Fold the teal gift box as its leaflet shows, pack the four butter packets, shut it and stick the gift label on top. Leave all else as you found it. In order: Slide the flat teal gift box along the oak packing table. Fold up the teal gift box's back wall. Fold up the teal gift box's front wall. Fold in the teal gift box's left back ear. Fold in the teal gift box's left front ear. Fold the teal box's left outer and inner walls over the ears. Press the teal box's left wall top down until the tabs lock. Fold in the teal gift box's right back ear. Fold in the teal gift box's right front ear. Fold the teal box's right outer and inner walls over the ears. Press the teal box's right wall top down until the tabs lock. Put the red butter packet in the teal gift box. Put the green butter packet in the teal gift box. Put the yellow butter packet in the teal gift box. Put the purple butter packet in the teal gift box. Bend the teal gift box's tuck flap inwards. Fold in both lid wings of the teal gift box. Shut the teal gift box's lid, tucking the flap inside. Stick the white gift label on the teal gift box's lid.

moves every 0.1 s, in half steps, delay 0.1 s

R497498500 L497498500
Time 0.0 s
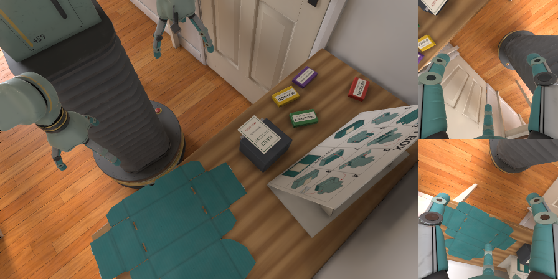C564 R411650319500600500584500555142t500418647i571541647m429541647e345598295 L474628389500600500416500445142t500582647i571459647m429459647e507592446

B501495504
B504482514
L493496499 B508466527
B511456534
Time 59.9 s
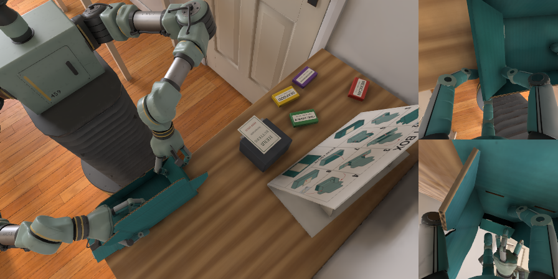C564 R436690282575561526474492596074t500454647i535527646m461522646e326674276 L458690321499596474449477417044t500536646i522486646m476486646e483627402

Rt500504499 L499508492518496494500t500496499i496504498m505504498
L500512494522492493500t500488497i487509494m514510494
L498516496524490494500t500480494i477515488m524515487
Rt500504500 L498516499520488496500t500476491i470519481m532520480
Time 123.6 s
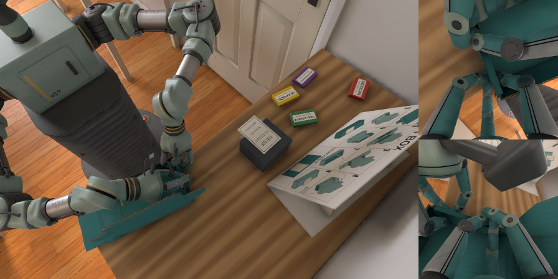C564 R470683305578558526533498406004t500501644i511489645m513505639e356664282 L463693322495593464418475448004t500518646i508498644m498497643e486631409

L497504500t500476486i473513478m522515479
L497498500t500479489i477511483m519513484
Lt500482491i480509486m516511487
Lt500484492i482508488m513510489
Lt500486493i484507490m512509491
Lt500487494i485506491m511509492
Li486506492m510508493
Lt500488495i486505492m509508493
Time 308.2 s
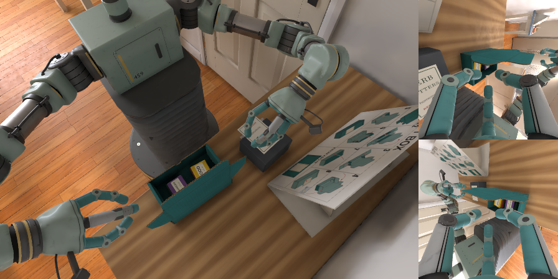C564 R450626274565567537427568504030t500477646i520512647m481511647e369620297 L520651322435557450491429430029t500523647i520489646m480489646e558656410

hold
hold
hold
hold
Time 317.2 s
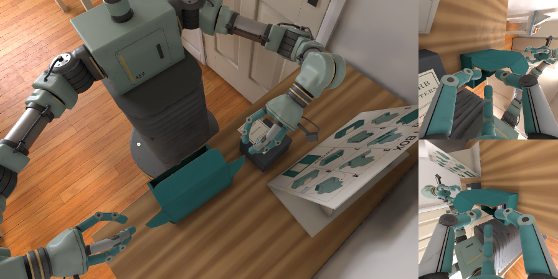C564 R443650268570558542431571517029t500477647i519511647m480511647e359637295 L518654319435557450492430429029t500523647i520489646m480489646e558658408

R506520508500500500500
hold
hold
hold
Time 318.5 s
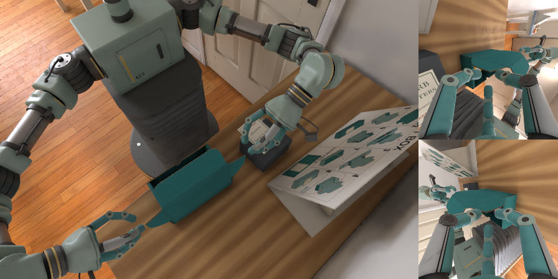C564 R445656270570558542432571516029t500477647i519511647m480511647e357641296 L516655318436557449490428431029t500523647i520489646m480489646e557659408

R532526530 L457532476
R541530530497500497500 L461532472498500499500
R542530525 L465530473
R530522520 L473522482
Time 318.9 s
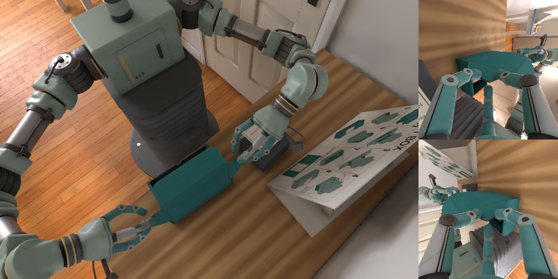C564 R451661275571558540433573515029t500477647i520511647m480511647e357645295 L509661314436557449489427432029t500523647i520489646m480489646e555663404

hold
hold
Rt500504500i496498500m504498500 Lt500496500i497502500m503501500
Rt500505500m505497500 Lt500495500i496502500m504502500
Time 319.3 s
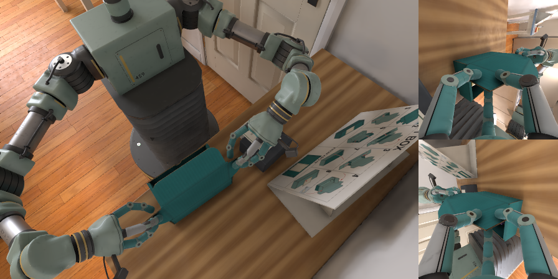C564 R453662276572557540433573515028t500478647i520511647m481511647e357646295 L507663313436557448489427433029t500522647i520489646m481489646e554664403

Rt500505500 Lt500495500
Rt500505500i495497500m505497500 Lt500495500i496502500m504502500
Rt500505500i495497500m505497500 Lt500495500i496502500m504502500
Rt500505500i495497500m505497500 Lt500495500i496502500m504502500
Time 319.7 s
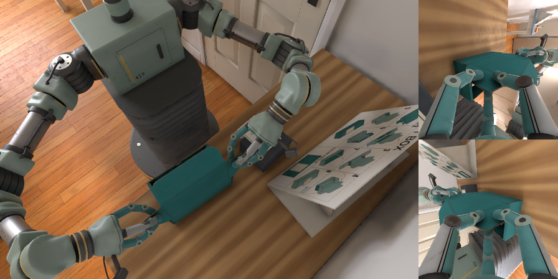C564 R453663276572557540433573515016t500485647i515508647m487508647e357646295 L507663312436557448489427433018t500516647i516491647m485491646e554664403

Rt500505500i494497500m505497500 Lt500495500i495502500m504502500
Rt500505500i494497500m505497500 Lt500495500i495502500m504502500
Rt500506499i494497499m505497499 Lt500494500i495502500m504502500
Rt500501500i493497499m501499499 Lt500499499i495503499m504503500
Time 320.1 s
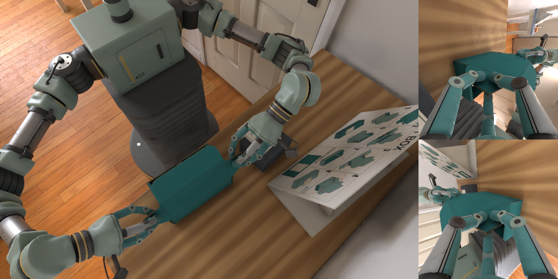C564 R453662276572557540433573515007t500489647i511506648m491505648e357646295 L507663312436557448489427433009t500511647i512493647m489493646e554664403

Rt500502499i496499498m504498498 Li495503499m504503500
Rt500505497i492497496m509495495 Li495503500m500500499
Rt500510495i488495493m515492492 Li495502499m499500499
Rt500511494i486494491m517490489 Lm502501499
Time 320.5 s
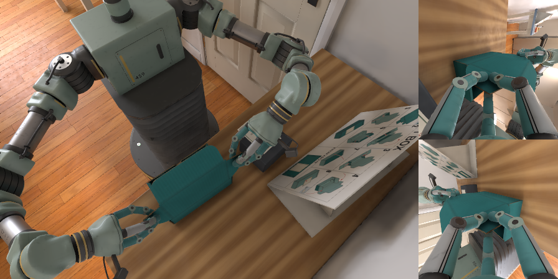C564 R453663276572557540433573515003t500491646i508503647m491505647e357646295 L507663313436557448489427433005t500511646i509496648m490494647e554664403

Lt500496499i493502496m508505497
Ri487495493m515490490 Lt500492497i489505493m513507494
Ri488496493 Lt500492496i488506492m514508492
Lt500495497i490504494m511506494
hold
Li491503495
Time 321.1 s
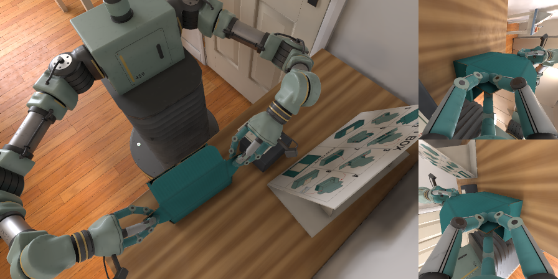C564 R453663276572557540433573515000t500492646i507502646m492504647e357646295 L507663312436557448489427433001t500509646i507498646m491495647e554664403

hold
hold
Ri488497493m514489490
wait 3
Ri488498494m514488490
L502496504
hold
hold
R498498511500528500500 L495498509500472500500i491502495m511507493
R494500519501556498500 L488498516499444502500
R491500529501574498500t499509495i488499494 L482498521497424503500e510532538
R491498532501578496500 L476498522496422502500t500493497i490501495m512506493e505524522
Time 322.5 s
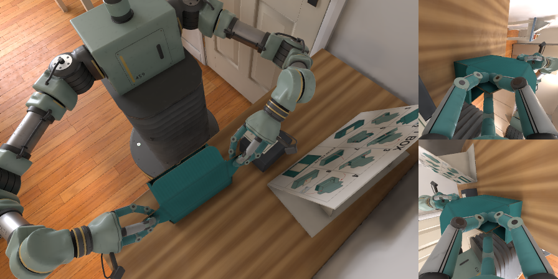C564 R452663276577558526437573526000t500492646i507502646m492504647e347647299 L507663313447558438501427431001t500509646i507499646m492496646e556667408

R498498533501574496500 L476498516496426505500t500494497m511506494
R503498534502570494500t499509495i487501494 L470498511496430505500t500493497i488501494m511508493
R508498536504564495500 L465498507496434505500t500493496i486502493m512510492
R513498537503558497500e501498498 L463496503497440503500t500492496i485503492m513510492
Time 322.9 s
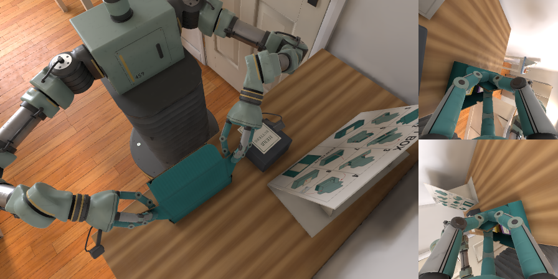C564 R452663279582557496452574548000t500492646i508502646m492505646e338646304 L504663315473556422527426438001t500508645i508498646m493495646e556668408

R517496536503552497500e522500490 L464496498499448504500i485503492e477452438
R519496530501548498500t500509495i487494492m515492491 L466496494500454503500e488402447
R522496527503546500500 L467496493502454504500i487506492m514509491e488340456
R529496528504550501500 L466494487505450504500e466292447
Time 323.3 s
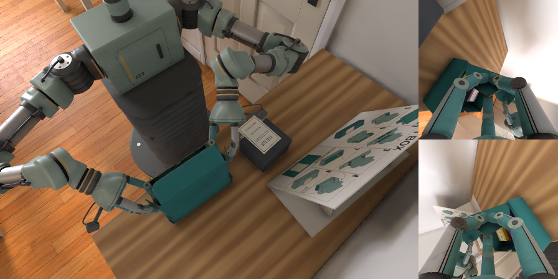C564 R453663284577556468473573563000t500492645i505503645m490504647e340645303 L500663315501555416549427452001t500508645i505497645m490495647e553653399

R537494527506554502500 L467494480506446505500e435300431
R537494524506546502500 L471494478506452502500e425352430
R530494518504528501500
R515496510500500500500 L490494494500500497500e488476492
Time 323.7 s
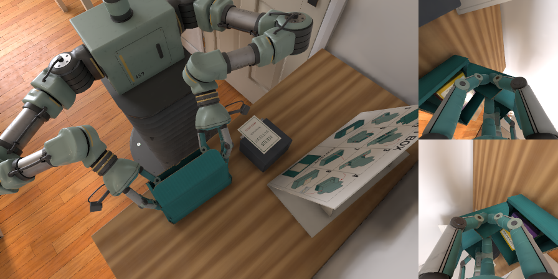C564 R456663286563558449492570571003t500492646i504503645m485504649e354641297 L497663313524558422563430468002t500509646i503498644m487496648e544626389

R499498504496472499500 L502496507497528497500e533516539
R486498498493450499500m523492487 L513496516494548495500
R477500493491440498500 L519498521492558493500
R478498492493448496500t500508496i493495494m519493489 L520496520492552493500t500493496i493505495m517507490
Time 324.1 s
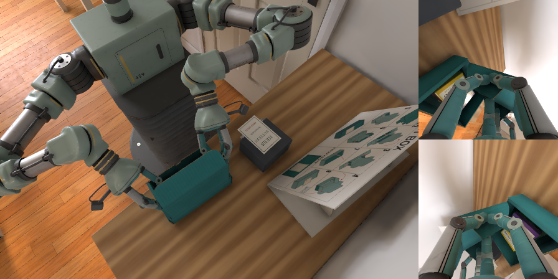C564 R455663285568557454487571569002t500492645i503503645m486504649e348643299 L497663314518557420560429463002t500509646i503498644m487496648e548627394

Rt500500498i501500498m508498494 L514496512495534496500t500501498i502500498m508502494
R496496499497484497500t500490500i510506501m497505498 L506496505t500509500i511494501m497496498
R500498500t500487501i513508502m492507499 Lt500512501i514491502m492494499
Rt500486502m492507500 Lt500512502m491493500
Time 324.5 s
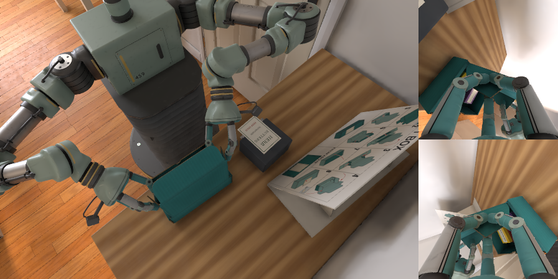C564 R453663285577555468474574562004t500490644i507504644m489504646e339646303 L499663316501554416549426453004t500511644i506497644m489495646e556635405

Rt500491502m494504501 Lt500509502m494496501
Rt500494501
hold
Rt500499500
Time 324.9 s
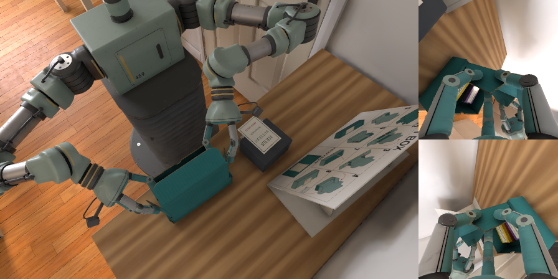C564 R453663284578554469473574562028t500476647i518510646m481511646e339646304 L499663316501554416548426453028t500524647i518490646m481489646e556635405

Rt500503499i497498499m503498499
Rt500508498i493496497m507496497 Lt500499500
Rt500507498i494497498m506497498
R484486510t500502499i498499499m501499499 L500490516t500509499i508495500m492496500
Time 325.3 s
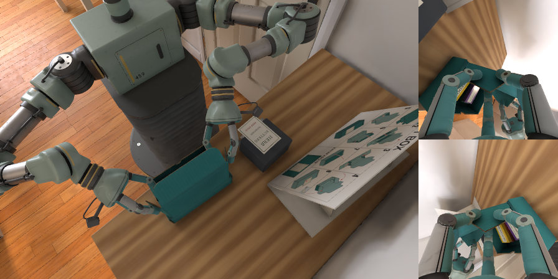C564 R453663284578555469473574562021t500479646i515508645m485509645e339646304 L499663316501554416548426453029t500524647i519489646m481489647e556635405

R456466520t500490501i510506502m489506502 L500472543t500520499i515491500m485491500
R435446526503498503500t500478501i522513502m478512502 L498456567t500525498i519489500m481489500
R431432525508494509500t500477501i524514502m477513502 L498446582t500514500
R449424507520488520500i517510500 L500454571t500504500
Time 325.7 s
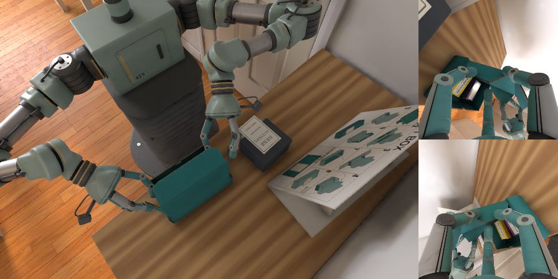C564 R448659286578555469473574562038t500470647i522513646m477513646e334645307 L499660321501554416548426453060t500542646i531482647m469482647e557633409

R479418485534478534500 L502472544t500498501
R509420468544470543500
R535430462547466546500
R551446462546466545500
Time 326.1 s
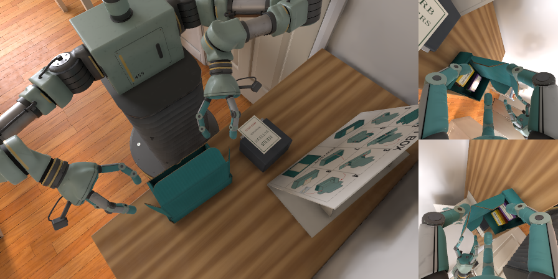C564 R441647285570570486456558569073t500455647i539522647m462522647e339637304 L499654329501554416548426453074t500546647i539478646m461478647e559629414

R567466465541470541500
R577484466535474536500
R584500467532478533500
R568504474524486524500
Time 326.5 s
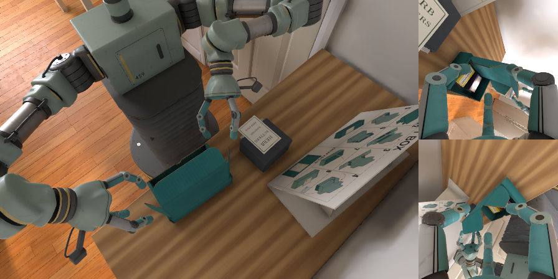C564 R453641278548585520431523569074t500455647i539523646m462522647e372622296 L499654329501554416548426453074t500545647i539478646m461477647e559628414

R541502486512492513500 L500498503
hold
hold
hold
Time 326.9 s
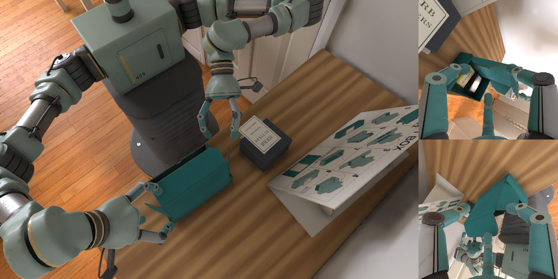C564 R460642276540587530426511566074t500455647i539523646m462522647e382619296 L500654329501554416548426453074t500545647i539478646m461477647e559628415

hold
hold
hold
hold
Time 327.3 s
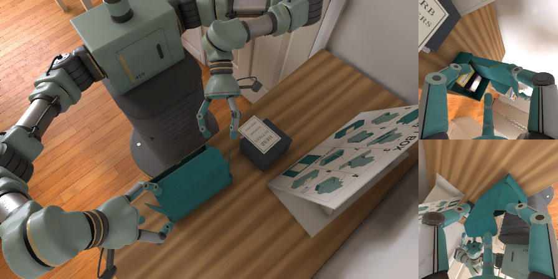C564 R459642276540587529426512566074t500455647i539523646m462522647e383619296 L499654329501554416548426453074t500545647i539478646m461477647e559628415

R499498502 L499498502
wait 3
L506478487520510507500e500502497
L511458472539520515500e495500485
L514438459553528524500e485486469
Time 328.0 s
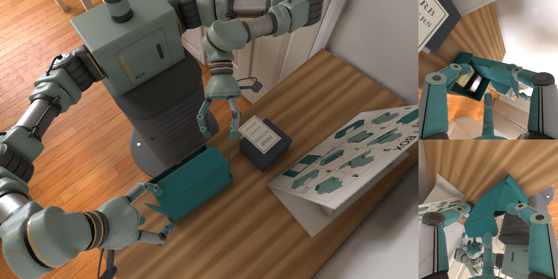C564 R459642276540587529426512566074t500455647i539523646m462522647e383619296 L500654329500556417548427451074t500545647i539478646m461477647e559628414

L514434454557532528500
L512434452559534530500
L511442451555532529500
L509448453552530526500
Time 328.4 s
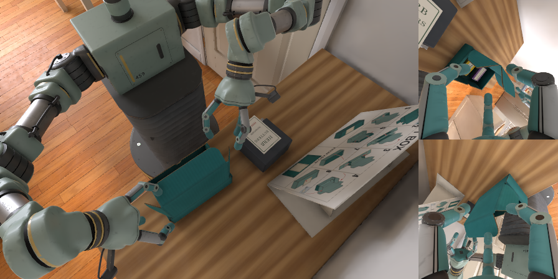C564 R460642276540587529426512566074t500455647i539523646m462522647e382618296 L502644321476580445545459421074t500545647i539478646m461477647e553622405

L513466445543524521500
L518496431533518517500
L519518429521512510500
L513520451
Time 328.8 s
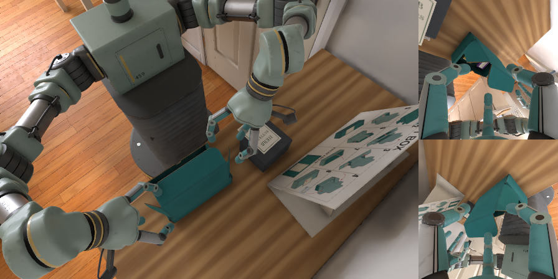C564 R459642275540587529426512566074t500455647i539523646m462522647e382618296 L504640311459586470537485408074t500545647i539478646m461477647e541617391

L508510478
hold
hold
hold
